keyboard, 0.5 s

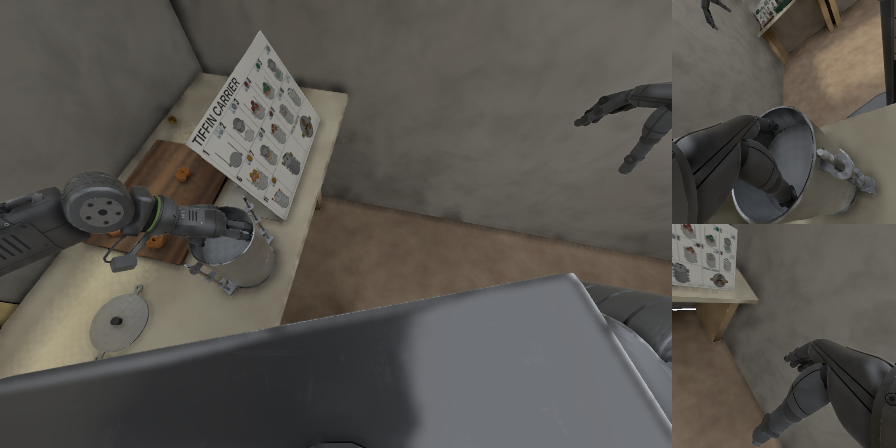R 411 280 284, 0 100 0, -17 0 98, 81, tips 13 -11 103, 18 89 104, 3 90 105, -11 90 102, -24 88 86. L -233 465 194, -5 100 1, -97 -5 -25, 81, tips 1 1 104, 18 -104 97, 3 -106 102, -8 -33 55, -18 -33 50. Base. Camera 616, 0 89 46, 100 0 0

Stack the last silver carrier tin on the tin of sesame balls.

L> d1 x19 thumb 12 -30 12 index -2 37 17 middle 4 41 11
